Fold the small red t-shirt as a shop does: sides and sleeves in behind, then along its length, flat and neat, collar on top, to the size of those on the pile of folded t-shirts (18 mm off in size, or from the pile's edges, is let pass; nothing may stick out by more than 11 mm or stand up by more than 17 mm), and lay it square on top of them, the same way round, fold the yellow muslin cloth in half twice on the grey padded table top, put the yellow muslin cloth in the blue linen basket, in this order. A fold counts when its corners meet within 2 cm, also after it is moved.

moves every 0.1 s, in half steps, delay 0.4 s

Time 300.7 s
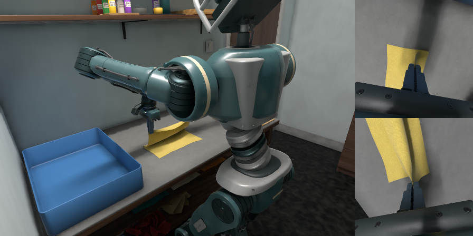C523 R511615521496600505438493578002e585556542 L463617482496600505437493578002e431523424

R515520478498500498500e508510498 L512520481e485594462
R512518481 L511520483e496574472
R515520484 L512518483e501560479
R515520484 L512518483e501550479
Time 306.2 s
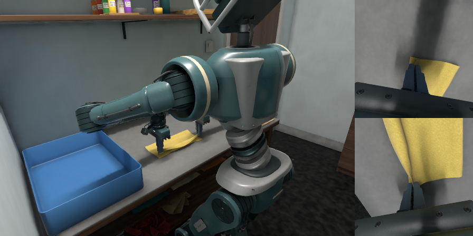C523 R522633507498600502438497578002e590565539 L474634468499600502437498577002e429564409

R502508500 L502506498
R505502493500500500514 L503502493500500500517
R506498490 L506500492
R508500492500500500511 L508500492500500500511
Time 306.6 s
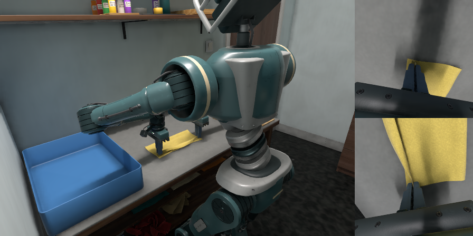C523 R521636508500600500438499578002e589567539 L473638469500600500437500578002e430566410

R508500492 L508500490
R506500490498500500509 L506500490500500500509
R506500492 L506500492
R505500493 L506500492
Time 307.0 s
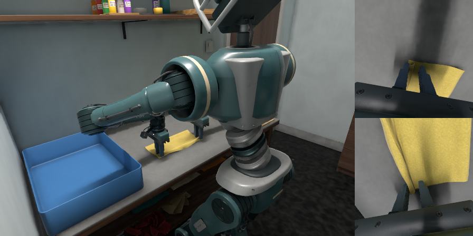C523 R522637507500600501438500578022e589568538 L474638468500600500438500578022e430566410

R503500495
hold
hold
hold
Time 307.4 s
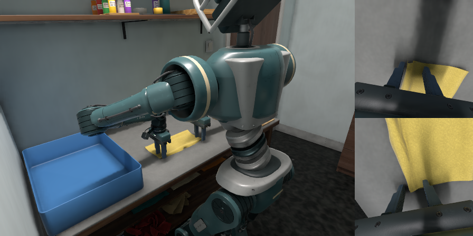C523 R524637505500600500438500578040e590568538 L475639466500600500438500578040e430567409

R498488500 L500488502
R498476502502498500500 L498478502498500500500
R498474502 L498474500
R496476501500500500500 L498476502
R481482508 L494482518
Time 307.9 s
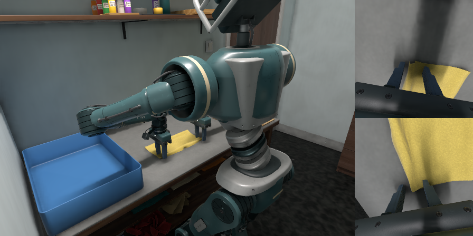C523 R524637505500600500438500578040e590568538 L476639466500600500438500578040e430567408

R465488516 L488488536e501490524
R455490520 L484490545e503488530
R456492522 L483492543
R460502521 L485502540
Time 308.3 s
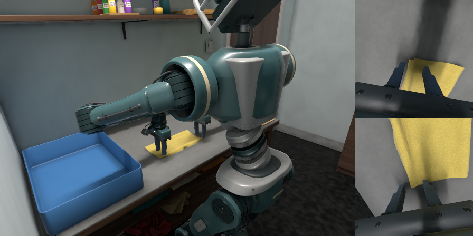C523 R524632505500600500437500578040e590566539 L476633466500600500438500578040e429565409

R464512523502500502500 L486512538
R466516522 L486516538
R470516519503500503500 L485516534
R480514513 L491516523
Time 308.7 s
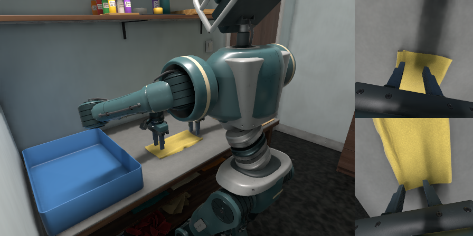C523 R515630509500600500437500578040e584565539 L472631475500600499437501578040e430563415

R493514506 L498514509
R499514504 L498514502
R498514502 L498514500
R498514502 L498514502
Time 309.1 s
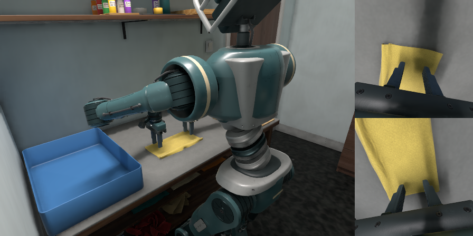C523 R507633514499600502437498578040e578566538 L469634483500600499437501578040e432564420

R498512502 L498512502
hold
R500502500 L500502500
hold
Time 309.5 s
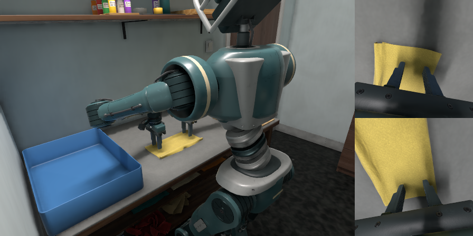C523 R506636515498600502437497578040e578567537 L469637484500600499438501578040e433566421

hold
hold
R500502500 L500502500
hold
R500504500 L500504500
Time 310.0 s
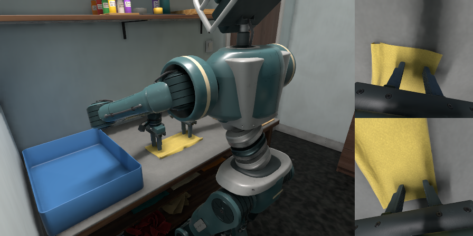C523 R506637515498600502437497578040e578568537 L468639485500600500438500578040e433566421

hold
R500502500 L500504500
R500502500
L500504500
R500504500 L498502500
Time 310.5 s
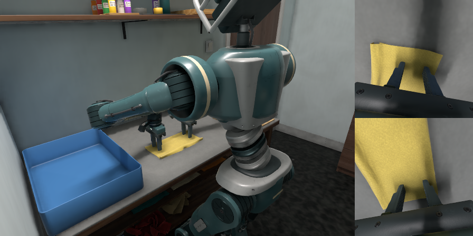C523 R506638515498600502437497578040e578568537 L469639485500600500437500578040e433567421

L497502503
R498502502 L497502503
R497502503 L497504505
R497502505 L497504505
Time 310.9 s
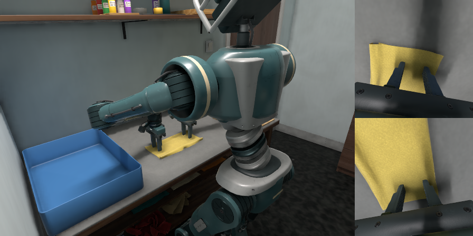C523 R506638515498600502437497578040e578568537 L468640485500600500438500578040e433567421

R497502505 L497504505
R497502505 L495502505
R497502505 L495502505
R497502505 L495502505
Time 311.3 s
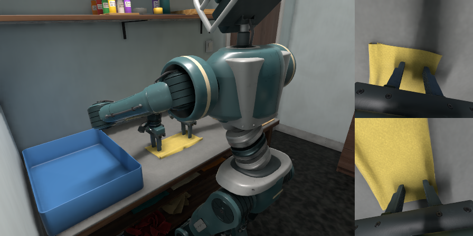C523 R506638515498600502437498578040e577569537 L468640485500600499437501578040e433567421

R497502505 L495502505
R497502505 L495502505
R497500505 L495502505
R497502505
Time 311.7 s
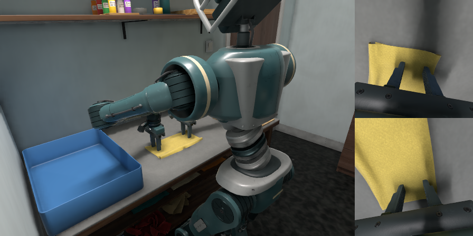C523 R505638516498600502437498578040e577569537 L467640486500600499438501578040e434567421

hold
L498504500
hold
hold
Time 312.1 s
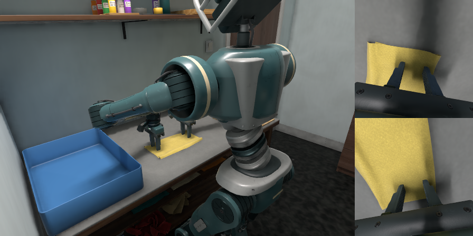C523 R505638516498600502437498578040e577568537 L467640487500600499438501578040e434567422

L498502500
L498500500
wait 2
R498500502 L498500502
hold
R498502502 L497500505
hold
R498500502 L497500503
L497500503
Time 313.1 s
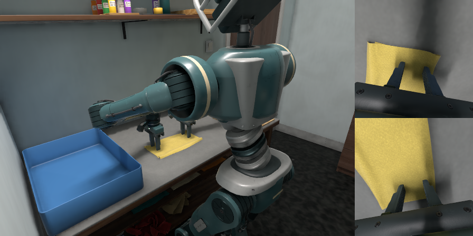C523 R505638517498600502437498578040e577568537 L466640487500600500437500578040e434567422

R498502502 L497500505
hold
L498500502
R498502502 L497502505
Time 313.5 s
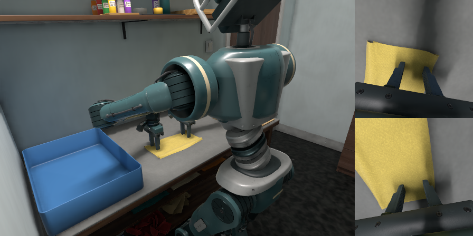C523 R505638517498600502437498578040e577568537 L466640488500600500438500578040e434567422

L497500505
L497500503
hold
hold
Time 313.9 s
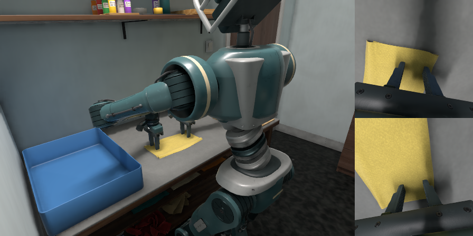C523 R504638517498600502437498578040e576568537 L465640489500600500437500578040e434567423

hold
hold
hold
R498488502 L500490500
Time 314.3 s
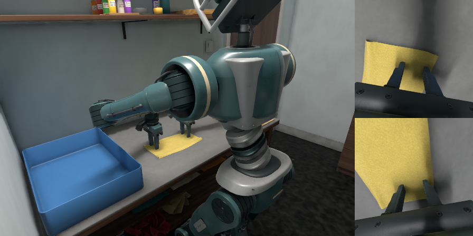C523 R504638517498600502437498578040e576568537 L465640489500600500437500578040e434567423

R498476502 L500480500
R500472500 L500474502
R500474498 L500476500500500500506
R502482498500508500500 L496486493
R505490497500516500500 L494498485500500500508
R507496494500520500500 L495502479
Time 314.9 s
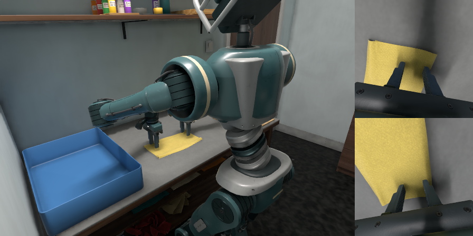C523 R504635518498600502437497578040e576567537 L465637489500600500437501578040e434566423

R509496494500522502500 L495502477500500500506
R509494494500524502500 L493502479
R511494493500526502500 L494504483
R510494491500528502500 L496506491
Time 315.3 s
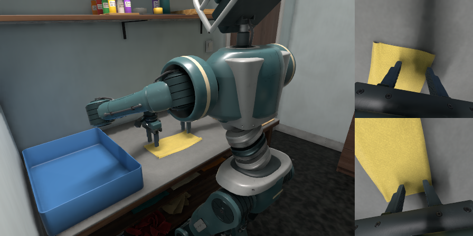C523 R505632517498600502444497583040e577566538 L464635487500600500438500578054e432564421

R511494493500530502500 L500510498
R513494493498532502500 L498514500
R515494493498534502500 L500514500
R514492491500534502500 L500512500
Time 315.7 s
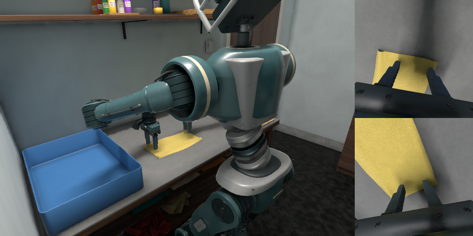C523 R507630516497600503460496592040e580567538 L463635483500600500437500578060e431564417

R512492491500534502500e509498502 L500512500
R512492491500536502500
R514492491500536502500
R514492491500536502500
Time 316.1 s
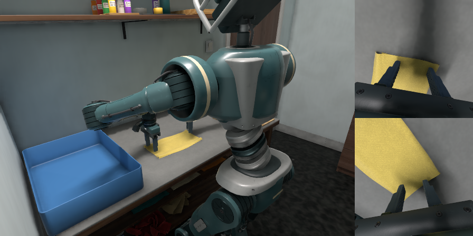C523 R510629514496600503485497599040e583568538 L462638483500600500438500578060e431565417

R514492491500536502497
R514492491500536502500
R513492493500536502500
R513494493498534502500
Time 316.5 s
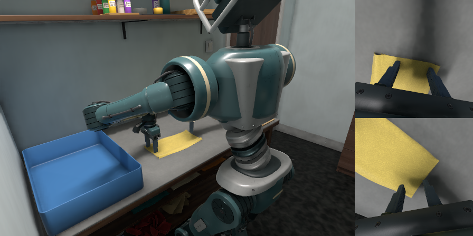C523 R513627512495600504512496599040e585568538 L462639483500600500438500578060e431566417

R513494493498532502500
R512492491500532502500
R512492491500532500500
R513494493500530500500
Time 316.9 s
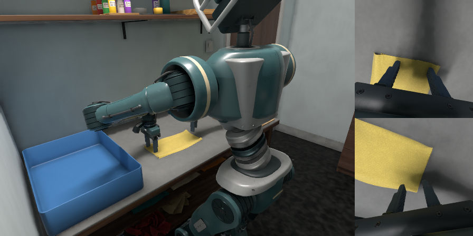C523 R516625510495600505539497592037e588570537 L462639483500600500438500578060e431566417

R511494493500528502500
R509494494500524502500
R509496494500522502500
R507496494500520502500
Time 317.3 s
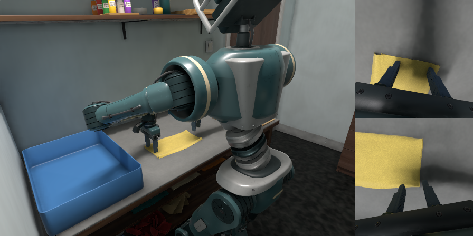C523 R519624508495600506560498580037e590571537 L462639483500600500438500578060e431566417

R507496496500518500500e502496502
R504498499500510500500
hold
hold
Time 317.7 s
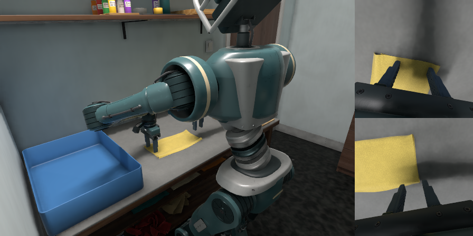C523 R521623507495600507574499567037e592573536 L462639483500600500437500578060e431566417

hold
L500502500
L500506500
L500506500
L500506500
L500506500
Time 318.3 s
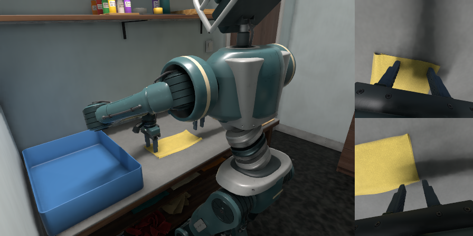C523 R522622507495600507578500562037e592572537 L462639483500600500437500578060e431566417

R500500500 L500506500
hold
hold
hold
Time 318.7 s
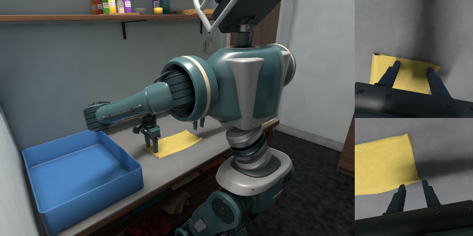C523 R522622507495600507578500563037e592572537 L462640483500600500437500578060e432566417

R500500500
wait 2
L500506500500500500496
L498504502
L497506503500500500495
L497506505
L497504503500500500495
L495506505
hold
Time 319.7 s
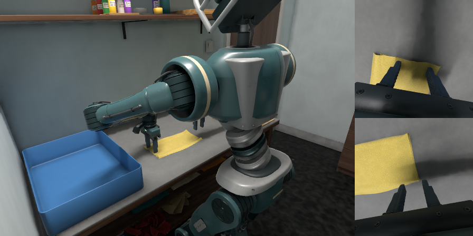C523 R522622507495600507578500563037e592572536 L462640483500600499437501578056e432567417

hold
hold
hold
L497504503500500500504
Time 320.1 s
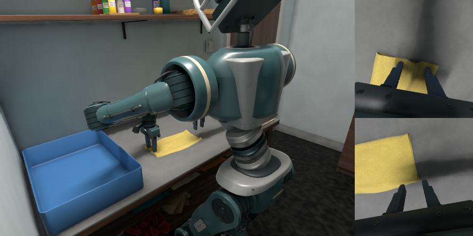C523 R522622507495600507578500563037e592572536 L462640484500600499438501578047e432567418

L495504505
L495506505500500500504
L495506505
L495506503500500500505
L493504504
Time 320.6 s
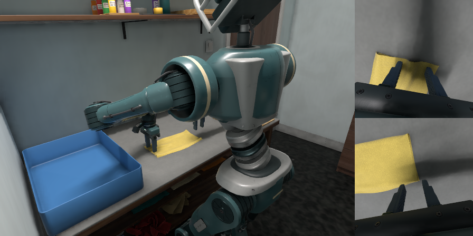C523 R522622507495600507578500563037e592572536 L462640484500600499438501578051e432566418

L495506503
hold
hold
hold
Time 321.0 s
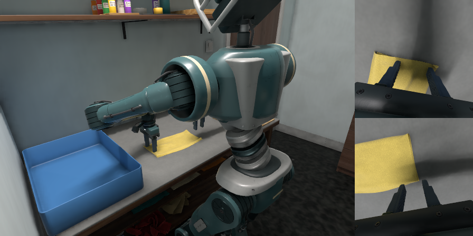C523 R522622507495600507578500563037e592572536 L461640485500600499438501578059e432566418

L498490500
L498476500
L498468500
L500468500500502500497
L504474509500514500500
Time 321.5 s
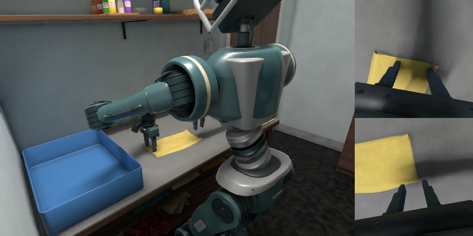C523 R522622507495600507578500563037e592572536 L461640485500600499438501578059e432566419

L511482520500526500500
L514486526500530500500
L514488526500530500497
L514488524502530500500
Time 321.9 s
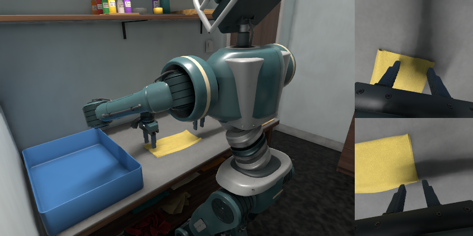C523 R522622507495600507578500563037e592572537 L460634485500600499438501579056e431564418

L514488524502532500500
L514486524500532502500
L514486524500530502497
L514486524500530500500
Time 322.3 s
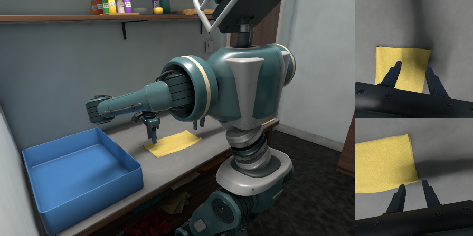C523 R522622507495600507578500563037e592572537 L463631490500600499456501590053e432562423

L514488524500532500500
L514488524500532500500
L512488524500530500496
L514486524502530500500
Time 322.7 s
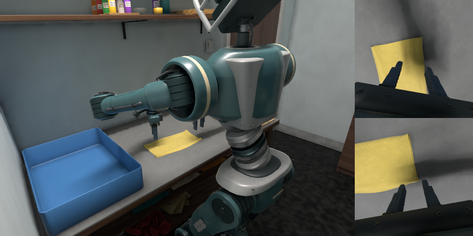C523 R522622507495600507578500563037e592572537 L466628495499600500479500598050e434561428

L514486524502532500500
L514486524500532500500
L513488522500528500500
R500504500 L517496521500522500500
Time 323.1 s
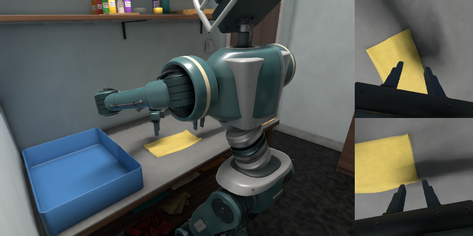C523 R522622507495600507578500563037e592572537 L469625501500600500503500600046e437559434

R500506500 L522502517500516500497
R500508500 L529506518500516500500
R500510500 L534508521500518500500
R498512498 L536508525500520500500
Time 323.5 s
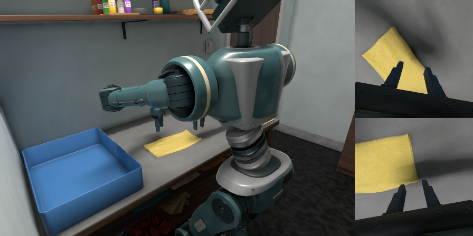C523 R522622507495600507578500563037e592572536 L472622506500600500526500597046e439558438

R498512500 L539508528500522500497
R500512500 L542508529500524500500
R500512500 L545508529502524500500
R500512498 L545508529502524502500
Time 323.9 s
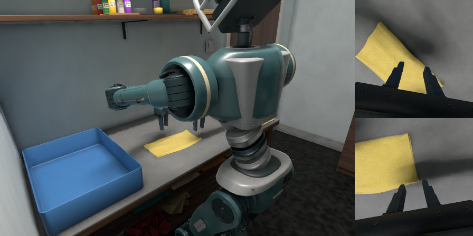C523 R522624507495600507578500563037e592573536 L478623510500600500539500592043e444558444

R500512498 L544508529500524502500
R498512500 L542508529500524500500
R498510500 L541508528500522500496
R500510500 L539508526500520500500
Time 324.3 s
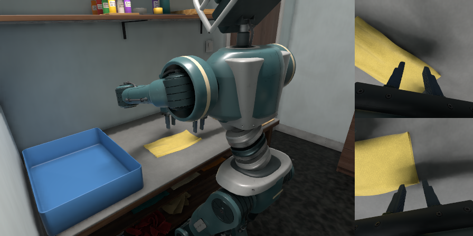C523 R521627507495600507578500562037e592574536 L487624516500600500554500584040e451559451

R500510500 L534508523502518500500
R500508500 L529506520502516500500
R500506498 L524504515500514500500
R500504500 L514502509500508500500
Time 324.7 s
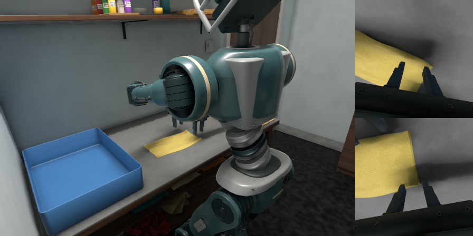C523 R521629507495600507578500562037e592575535 L497626523500600500569500573036e460560458

hold
hold
L500500500
R500500500
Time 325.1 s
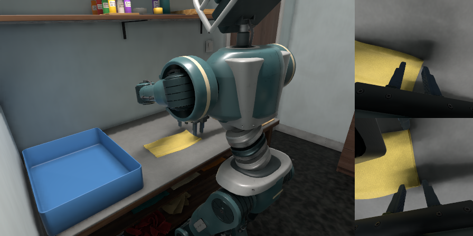C523 R521631507495600507578500562037e592576535 L503628527500600500577500563036e467560462

R500504500498500500500 L502506502
R500508498 L502514500498500500500
R502510498498500502500 L502520500498500502500
R502512498 L504522499498500502500
R504512499498500502500 L504522501498500502500
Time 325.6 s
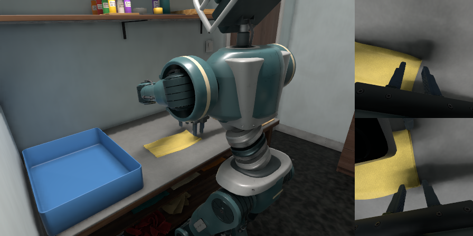C523 R521631507495600507578500562037e592576535 L504628527500600500578500563036e468560462

R502514498 L504522501498502502500
R502514498498500502500 L504524499498502502500
R502512500497500503500 L504522499498500502500
R502510500 L504518499
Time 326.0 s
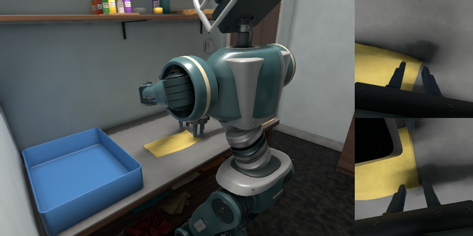C523 R521633506494600506578501562037e594577534 L505632527499600499578501563036e470562463

R502508500 L502516502498500500500
R500506498 L500510500
hold
hold
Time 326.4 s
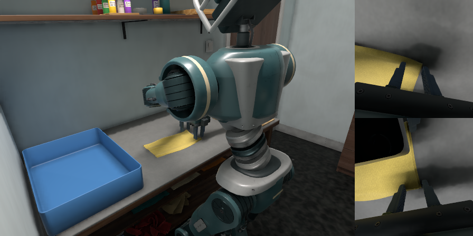C523 R521636506492600504578504562037e595578534 L505636527497600498578503562036e473564463

hold
R500500500 L500502500
R500502500 L500504500
R500504500 L500506500
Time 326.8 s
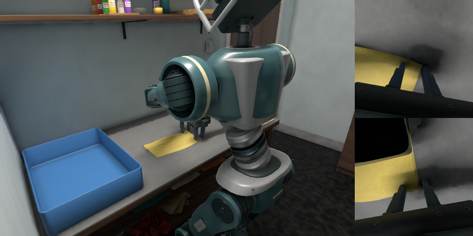C523 R522637506492600504578504562037e596578533 L506639527497600497578504562036e475565464

R500506500 L500506500
R500506500 L500506500
R500504500 L500506500
R500504500 L500506500
R498506500 L500508500
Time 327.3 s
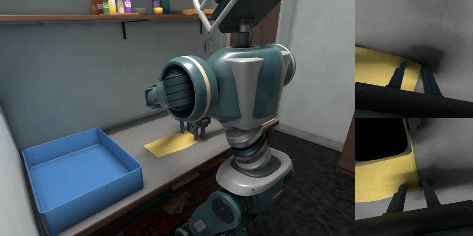C523 R522638506492600504578504562037e596578533 L506639527497600497578504562036e475566464

L500506500500500500497
L500506500500500500509
hold
hold
